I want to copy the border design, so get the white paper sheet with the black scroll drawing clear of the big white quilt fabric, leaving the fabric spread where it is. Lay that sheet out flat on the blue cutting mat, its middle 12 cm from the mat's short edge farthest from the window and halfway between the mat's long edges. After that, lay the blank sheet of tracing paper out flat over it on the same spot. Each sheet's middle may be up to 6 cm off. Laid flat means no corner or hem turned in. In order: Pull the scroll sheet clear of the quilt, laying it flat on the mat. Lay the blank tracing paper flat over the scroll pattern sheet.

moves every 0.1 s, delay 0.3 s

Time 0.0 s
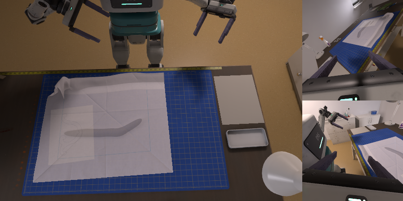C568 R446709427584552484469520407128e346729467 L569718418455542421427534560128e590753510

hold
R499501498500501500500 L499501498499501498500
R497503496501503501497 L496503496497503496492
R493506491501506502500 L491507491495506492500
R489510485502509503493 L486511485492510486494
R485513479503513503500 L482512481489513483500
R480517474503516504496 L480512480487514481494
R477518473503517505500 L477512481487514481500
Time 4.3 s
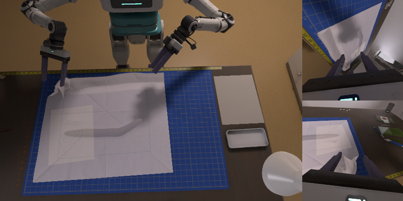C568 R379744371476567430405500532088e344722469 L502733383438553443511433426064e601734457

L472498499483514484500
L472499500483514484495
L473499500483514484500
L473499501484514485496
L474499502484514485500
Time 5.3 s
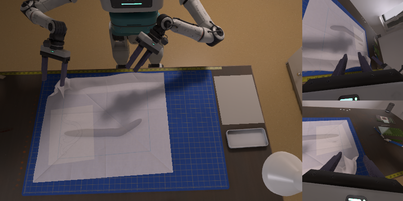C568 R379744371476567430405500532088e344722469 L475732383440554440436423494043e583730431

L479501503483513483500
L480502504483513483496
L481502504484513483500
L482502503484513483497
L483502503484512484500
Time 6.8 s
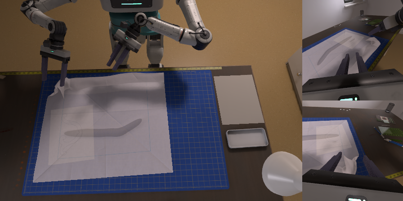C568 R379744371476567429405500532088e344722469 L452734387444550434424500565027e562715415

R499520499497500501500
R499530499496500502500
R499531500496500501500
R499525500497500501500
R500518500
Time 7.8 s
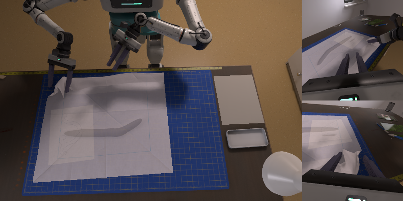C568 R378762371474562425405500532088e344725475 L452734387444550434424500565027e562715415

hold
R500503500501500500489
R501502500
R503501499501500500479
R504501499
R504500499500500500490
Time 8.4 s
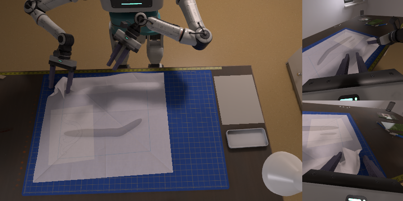C568 R379764371475561425405500532088e344727476 L452734387444550434424500565027e562715415

R506501499
R506500498501500501490
R507500498
R506501498500500500490
R506501498
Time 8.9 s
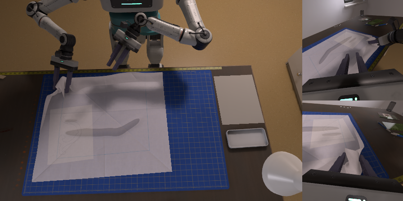C568 R381764370475561425405500532048e346730474 L452734387444550434424500565027e562715415

R507501498500500500490
R507501497
R507501497500500500490
R507501497e503503492
R507501497e501500493
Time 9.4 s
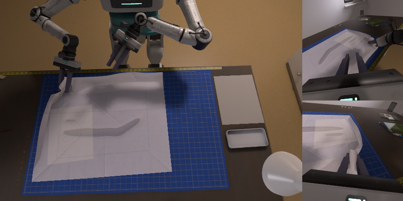C568 R385764369474561425405500532027e349735471 L452734387444550434424500565027e562715415

Re501500496
hold
hold
R501501500501499500492
R501501500501499500492
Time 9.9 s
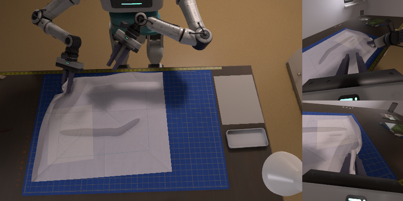C568 R388764368474561425405500532017e350737468 L452734387444550434424500565027e562715415

R500501500500500499492
hold
R499500500500500500495
hold
hold
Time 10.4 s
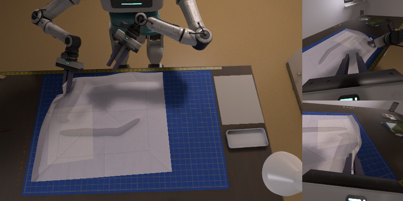C568 R388764368475561425405500532007e350737468 L452734387444550434424500565027e562715415

hold
hold
hold
hold
R501494499
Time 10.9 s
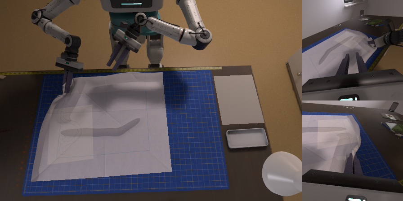C568 R388764368475561425405500532003e350737468 L452734387444550434424500565027e562715415

R502485497
R505471494
R508460491
R511456488499499500500
R514456484498497501500
R517457481497496501500e511490466
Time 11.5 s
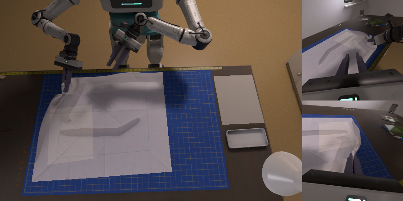C568 R389758366475561425405500532003e351737464 L452734387444550434424500565027e562715415

R520459478496495501500e510483467
R521461475496494501500e509480470
R523463473495493501500e511480472 L499500500
R525467470495493501500e516486472 L494504497
R526471468495494500500 L487509492
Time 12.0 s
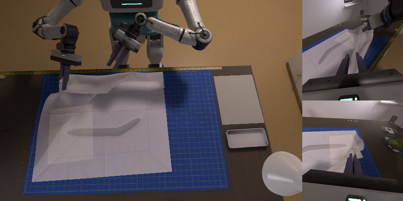C568 R398734357479558422404500526003e358733445 L452734387444550434424500565027e562715415

R527475465496494500500 L476516486
R527478463495494501500 L467521480
R528482462495493501500 L464524475
R528486460495492500500 L465523471
R527490460495492500500 L469522466500500500500
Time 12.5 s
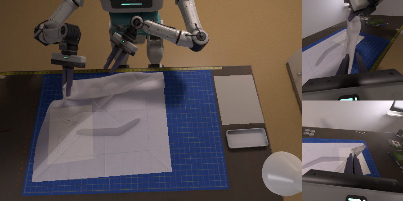C568 R411716340487552416401500515003e368725429 L446738383444550434424500565027e556717414

R525495462495492500500 L474519460501499500500
R519497471495494500500 L479517456501498500500
R511499482496496499500 L483514453500498499500
R505500492 L486513453501498499500
R501500498500499500500 L488511455
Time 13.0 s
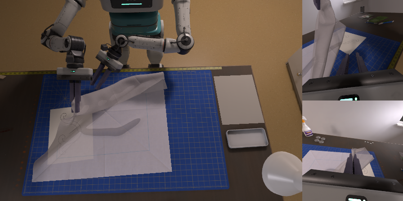C568 R426709319499545411400500501003e380722419 L428750366445551434423500564027e540721412

R500500500 L491508466500499500500
L494505478500499500500
L497502489
hold
hold
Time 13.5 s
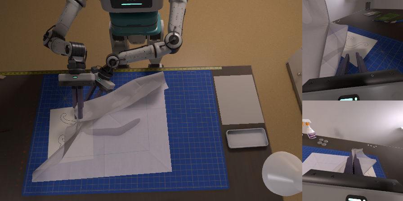C568 R430709314502542409400500498003e383722418 L421757342448553433421500561027e527720413

hold
hold
L497504497
L493509494
L490513493
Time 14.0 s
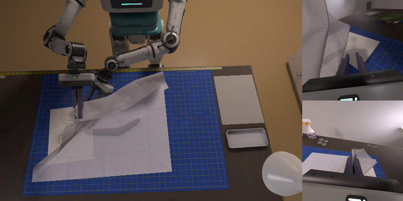C568 R430709314502542409400500498003e382722418 L420758340448553433421500561027e525719413

L490513493
L495512495
L499510500
L501506508500502500500
L503502517500504499500
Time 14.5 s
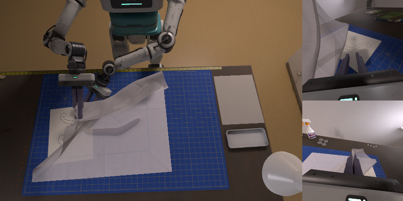C568 R430709314502543410400500498003e382722418 L416763337448553433421500561027e518721415

L507502531501508499497
L510503543502511499500
L512503548502513498500
L511503551502514498496e536503499
L512503552502514498500
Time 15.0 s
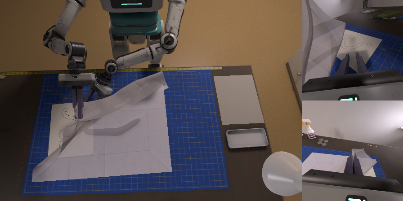C568 R429709314502542409400500498003e382722418 L418765346443553438427500568027e529723413

L512503552502513498503
L512503552502513498500
L511503553502514497500
L511503552501514497500
L511503549501513498500
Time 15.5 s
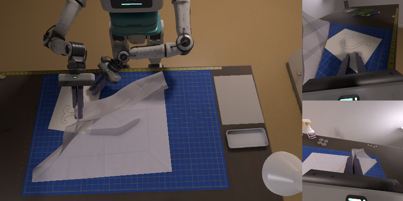C568 R430709314502542409400500497003e382722418 L423765371432555452443500582023e544724413

L509503538502510498500
L506501525502507499500
L503494515502503500500
L502485509503499503507e506501502
L502482511510492509500e509519508
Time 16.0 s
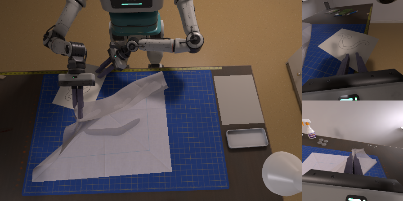C568 R430709314502542409400500498003e382722418 L429765397424558471464500593026e555721414

L503485516518485515515
L504488518522481518500
L503489518523480519508
L503491518523481519500
L503493516521483517500
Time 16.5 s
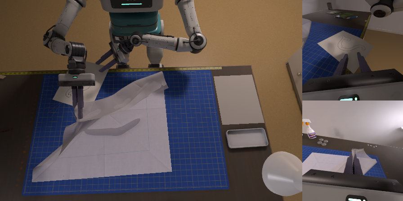C568 R430709314502543410400500497003e382722418 L430758404420552471456481588041e559728418

L502496510513489510500e499519514
Le502492495
Le504479485
L500501499500500500500e504476484
L500501503505497504503e503491494
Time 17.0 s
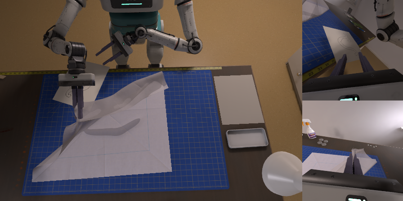C568 R430709314502542409400500498003e382722418 L432754412416540462445437555049e559750431

L500501509514491512500
L500503514521487519500
L499506514524487522500
L498513511524488522500
L497521508523489522500
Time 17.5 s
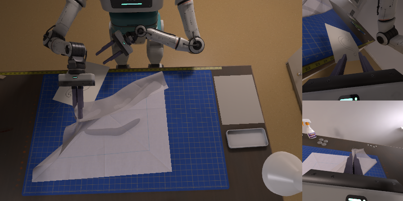C568 R429709314502543410400500498003e382722418 L432754414416537460447427544049e561747429

L498525507519491519500
L499524504512494513500
L500517501506497507500
L500508500502499503500
hold
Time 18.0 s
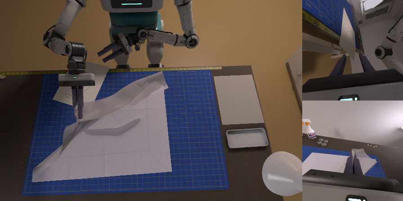C568 R430709314502542410400500498003e382722418 L431763420414521454478402498052e561770459

hold
hold
L495500497
L488500494500500500497
L481499490
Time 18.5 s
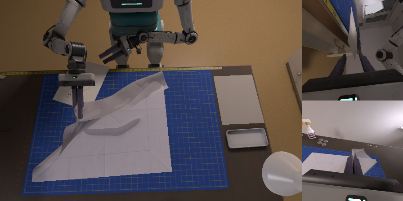C568 R430709314502542409400500498003e382722418 L431767420414517453485402492052e561772466

L477500488
L476500487
L477500487500500500497
L481499489
L486499493
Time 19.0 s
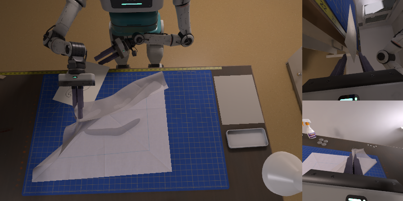C568 R430709314502543410400500498003e382722418 L423767416414517453485401492049e553773462

L493500496
hold
hold
L500500501500500500460
L500500501500500500460
